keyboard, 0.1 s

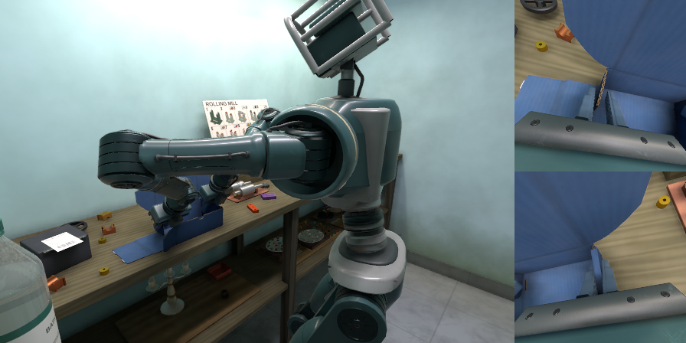R -183 410 964, -42 82 39, 69 0 73, 9. L -303 410 830, -51 72 48, 69 0 73, 20. Base. Camera 449, 0 27 96, 100 0 0

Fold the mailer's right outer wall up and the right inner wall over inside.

R> x5
